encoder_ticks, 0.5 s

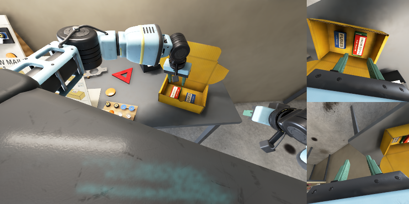R joints 44 48 -36 133 34 -94 52, 449 -250 171, 58 1 -82, -1 100 0, 50. L joints 96 19 -95 76 79 -71 57, 566 71 117, 17 -9 -98, 6 100 -8, 56. Torso joints 494. Base. Head 21 56. Camera 111 24 585, 52 20 -83, 35 -94 0
2550,2593,1635,3557,2432,974,2644,50,3141,2261,962,2914,2950,1235,2694,56,494,0,0,2048,2283,2686

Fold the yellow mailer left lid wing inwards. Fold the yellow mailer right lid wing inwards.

2551,2593,1635,3557,2432,972,2644,50,3172,2342,985,2978,2998,1206,2440,53,493,0,0,2048,2284,2686
